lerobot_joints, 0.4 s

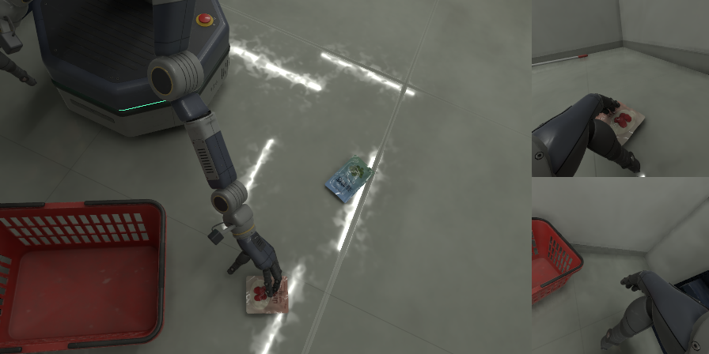R joints -88 51 57 98 -78 -95 50, 422 3 405, 4 4 -100, 72 -70 0, 96, tips 15 -12 123, 21 106 124, 4 106 125, -13 107 122, -28 104 102. L joints 30 31 49 24 0 4 9, 470 601 47, 51 9 -86, -6 -99 -14, 96, tips 15 12 123, 21 -106 124, 4 -106 125, -13 -107 122, -28 -104 102. Torso joints 24. Camera 683 608 1097, -43 -8 -90, -41 90 11
{"right_j1.pos": -87.7, "right_j2.pos": 50.9, "right_j3.pos": 56.6, "right_j4.pos": 98.0, "right_j5.pos": -77.8, "right_j6.pos": -95.4, "right_j7.pos": 49.7, "right_grip.pos": 100, "right_thumb_x.pos": 14.9, "right_thumb_y.pos": -12.0, "right_thumb_z.pos": 123.1, "right_index_x.pos": 21.1, "right_index_y.pos": 105.6, "right_index_z.pos": 124.2, "right_middle_x.pos": 3.9, "right_middle_y.pos": 106.3, "right_middle_z.pos": 125.3, "right_ring_x.pos": -12.6, "right_ring_y.pos": 106.7, "right_ring_z.pos": 121.6, "right_little_x.pos": -28.2, "right_little_y.pos": 104.3, "right_little_z.pos": 102.2, "left_j1.pos": 30.2, "left_j2.pos": 31.1, "left_j3.pos": 49.4, "left_j4.pos": 24.3, "left_j5.pos": 0.0, "left_j6.pos": 3.7, "left_j7.pos": 9.1, "left_grip.pos": 100, "left_thumb_x.pos": 15.0, "left_thumb_y.pos": 12.0, "left_thumb_z.pos": 123.1, "left_index_x.pos": 21.1, "left_index_y.pos": -105.7, "left_index_z.pos": 124.2, "left_middle_x.pos": 4.0, "left_middle_y.pos": -106.2, "left_middle_z.pos": 125.3, "left_ring_x.pos": -12.5, "left_ring_y.pos": -106.9, "left_ring_z.pos": 121.5, "left_little_x.pos": -28.1, "left_little_y.pos": -104.4, "left_little_z.pos": 102.2, "t1.pos": 24.4}

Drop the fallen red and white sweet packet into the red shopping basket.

{"right_j1.pos": -87.7, "right_j2.pos": 50.9, "right_j3.pos": 56.6, "right_j4.pos": 98.0, "right_j5.pos": -77.8, "right_j6.pos": -95.4, "right_j7.pos": 49.7, "right_grip.pos": 100, "right_thumb_x.pos": 14.9, "right_thumb_y.pos": -12.0, "right_thumb_z.pos": 123.1, "right_index_x.pos": 21.1, "right_index_y.pos": 105.6, "right_index_z.pos": 124.3, "right_middle_x.pos": 3.9, "right_middle_y.pos": 106.3, "right_middle_z.pos": 125.3, "right_ring_x.pos": -12.6, "right_ring_y.pos": 106.7, "right_ring_z.pos": 121.6, "right_little_x.pos": -28.2, "right_little_y.pos": 104.3, "right_little_z.pos": 102.2, "left_j1.pos": 34.4, "left_j2.pos": 32.6, "left_j3.pos": 45.1, "left_j4.pos": 18.1, "left_j5.pos": -0.7, "left_j6.pos": 7.4, "left_j7.pos": 10.6, "left_grip.pos": 100, "left_thumb_x.pos": 15.0, "left_thumb_y.pos": 11.9, "left_thumb_z.pos": 123.1, "left_index_x.pos": 21.1, "left_index_y.pos": -105.6, "left_index_z.pos": 124.2, "left_middle_x.pos": 4.0, "left_middle_y.pos": -106.2, "left_middle_z.pos": 125.3, "left_ring_x.pos": -12.6, "left_ring_y.pos": -106.9, "left_ring_z.pos": 121.5, "left_little_x.pos": -28.2, "left_little_y.pos": -104.4, "left_little_z.pos": 102.2, "t1.pos": 24.4}
